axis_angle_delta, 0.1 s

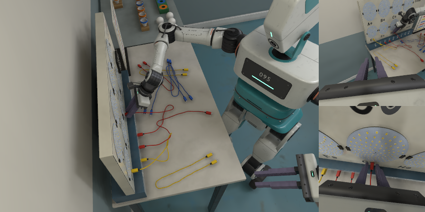R 577 -401 137, 50 -29 -82, -50 -87 0, 27. L 464 227 307, 56 -66 -50, -76 -64 0, 24. Base. Camera 829 247 1087, -33 -49 -81, -76 65 -8

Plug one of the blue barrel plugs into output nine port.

right position: -0.3 0.1 0.4; rotation: 0.00 0.00 1.00 0.5; gripper: 2.4
left position: 0.0 0.0 0.0
base: 0.0 0.0 0.0
